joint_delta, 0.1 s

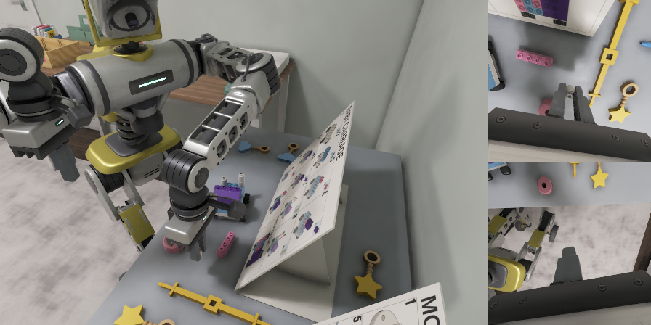R joints 137 76 -99 139 -55 105 32, 239 -260 241, 0 0 -100, 57 -82 0, 0. L joints 98 -13 -107 66 -75 76 -82, 420 -135 66, 1 -1 -100, 37 -93 1, 14. Torso joints 309. Base. Camera 744 -332 574, -55 57 -61, 72 70 0

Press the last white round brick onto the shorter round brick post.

R498498500498500498500500 L553581528648509514494486 B500500500
